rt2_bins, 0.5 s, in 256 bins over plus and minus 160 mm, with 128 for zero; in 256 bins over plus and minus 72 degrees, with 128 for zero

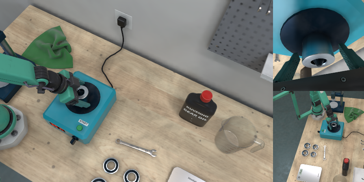R 338 4 131, 50 1 -86, -1 100 0, 88. Camera 380 -448 1017, 16 41 -90, 96 -29 4

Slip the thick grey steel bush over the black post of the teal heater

0 111 128 182 128 128 128 52
